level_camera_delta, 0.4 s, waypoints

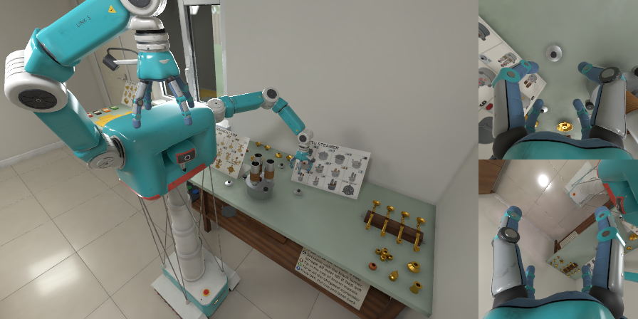R -164 183 472, 0 100 0, 62 0 79, 126, tips 0 -73 123, 72 0 123, 0 72 123, -72 0 123. L 362 768 1073, 1 100 0, -34 0 -94, 80, tips 0 47 123, 46 0 123, 0 -46 123, -46 0 123. Base. Camera 970, 0 55 84, 100 0 0

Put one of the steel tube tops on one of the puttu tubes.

R500500500t500500500i500500500m500500500r500500500 L518626502501500499501t500500500i500500500m500499500r500500500 B500500500
